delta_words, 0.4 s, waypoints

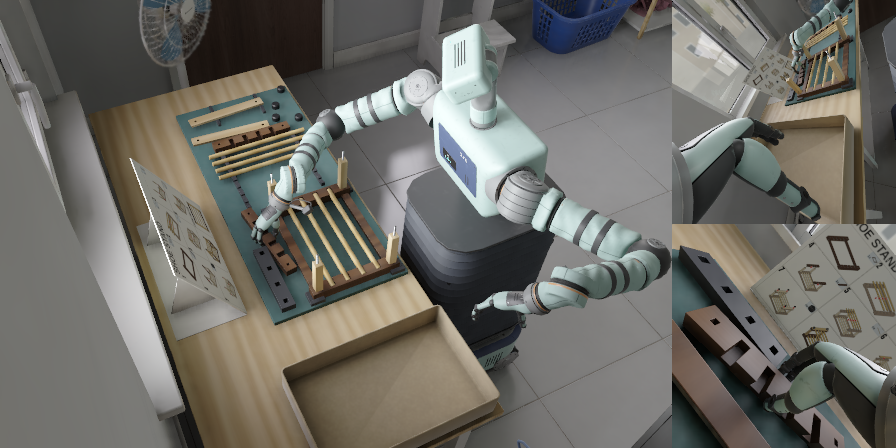R -171 1453 1167, 0 100 0, -83 0 -56, 29, tips 11 18 107, 18 60 107, 2 60 107. L 370 1208 755, 0 100 0, 96 0 -26, 81, tips 13 10 103, 18 -89 104, 3 -90 105. Base. Camera 1489, 1 76 64, 100 -1 0

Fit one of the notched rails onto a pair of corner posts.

R right 2 up 28 near 2 ccw 1 close 15t501523495i500491498m501491498 L left 1 B500500500
